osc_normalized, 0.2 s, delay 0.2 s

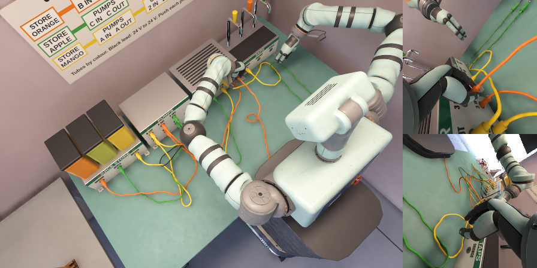R 450 -302 148, 12 1 -99, 1 100 1, 19, tips 13 23 104, 18 55 105, 3 56 105. L 535 -117 115, 10 -2 -100, 1 100 -1, 10, tips 14 -28 104, 18 -50 105, 3 -50 105. Base. Camera 45 362 1104, 36 -17 -92, -64 -76 -10

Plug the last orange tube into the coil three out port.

[0.000, 0.000, 0.000, 0.000, 0.000, 0.000, 0.51, 0.000, 0.000, 0.000, 0.000, 0.000, 0.000, 0.000, 0.000, 0.000, 0.023, 0.004, -0.001, 0.000, 0.000, 0.000, 1.00, 0.005, -0.034, -0.020, -0.001, 0.021, -0.008, -0.001, 0.008, -0.002, 0.000, 0.000, 0.000]
